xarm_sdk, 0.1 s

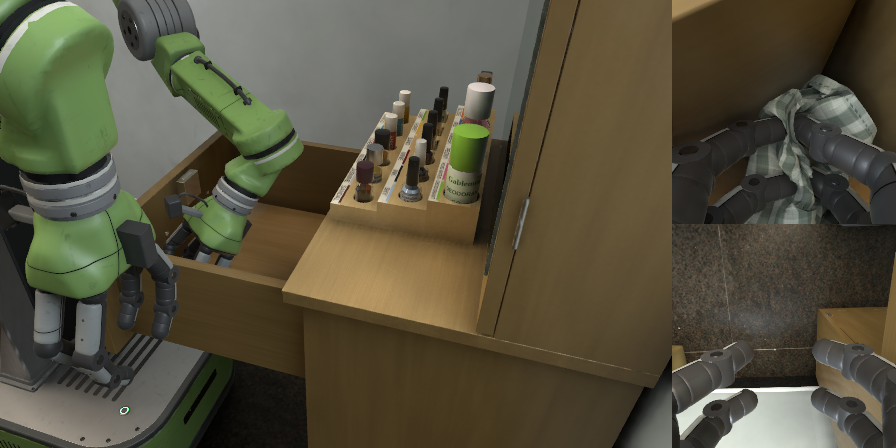R 453 -363 211, 0 0 -100, 0 100 0, 37, tips 19 -27 147, 18 27 147, -18 26 147, -18 -27 146. L 338 -137 46, -42 -46 -78, -78 62 6, 0, tips 20 11 146, 18 -6 143, -18 2 138, -18 16 147. Base. Camera 725 -612 564, -24 78 -57, 95 31 1
right.set_servo_cartesian([453.2, -362.5, 211.0, 179.9, -0.2, -180.0])
right.set_gripper_position(252)
right.move_thumb(18.7, -26.8, 146.6)
right.move_index(18.4, 26.6, 146.8)
right.move_middle(-18.4, 26.2, 146.7)
right.move_ring(-18.4, -26.7, 146.5)
left.set_servo_cartesian([337.6, -136.9, 46.3, 175.9, -38.5, -125.7])
left.set_gripper_position(2)
left.move_thumb(19.9, 10.7, 145.8)
left.move_index(18.4, -5.5, 143.5)
left.move_middle(-18.4, 2.4, 138.2)
left.move_ring(-18.4, 16.4, 147.1)
base.move(0.0, 0.0, 0.0)

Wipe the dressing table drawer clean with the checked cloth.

right.set_servo_cartesian([452.7, -362.1, 211.1, 179.9, -0.2, -180.0])
right.set_gripper_position(253)
right.move_thumb(18.7, -27.2, 146.7)
right.move_index(18.4, 26.6, 146.9)
right.move_middle(-18.4, 25.8, 146.2)
right.move_ring(-18.4, -26.8, 146.4)
left.set_servo_cartesian([359.2, -137.7, 52.9, 190.7, -34.4, -144.6])
left.set_gripper_position(0)
left.move_thumb(18.2, -18.1, 128.3)
left.move_index(18.4, 28.5, 119.9)
left.move_middle(-18.4, 23.5, 124.2)
left.move_ring(-18.4, -25.9, 119.4)
base.move(0.0, 0.1, 0.0)
